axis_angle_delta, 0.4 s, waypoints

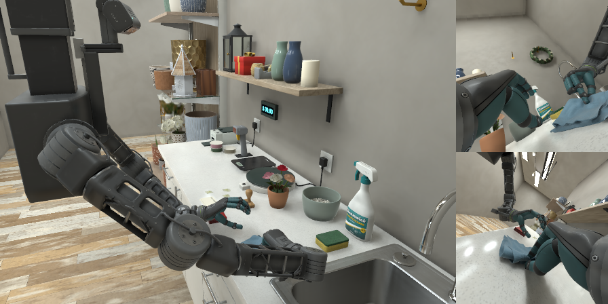R 548 -249 935, -7 61 -79, -8 79 61, 0, tips 14 29 124, 18 44 123, 6 45 63, -10 43 56. L 533 -114 982, 79 -48 -37, -32 20 -93, 52, tips 15 -13 124, 21 -81 125, 4 -81 126, -13 -81 121. Base. Camera 134 -1006 1571, 34 88 -33, 93 -36 0

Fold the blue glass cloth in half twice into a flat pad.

right position: 0.1 -0.5 0.4; rotation: -0.90 -0.33 -0.29 1.5; gripper: 2.9; thumb: 0.1 -1.4 0.1; index: -0.3 3.3 0.3; middle: 0.0 -0.1 1.1; ring: 0.0 -0.2 1.0
left position: 0.0 0.0 0.0; gripper: 5.2; thumb: 0.0 0.0 0.0; index: 0.0 -0.1 0.0; middle: 0.0 0.0 0.0; ring: 0.0 0.1 0.0
base: 0.0 0.0 0.0
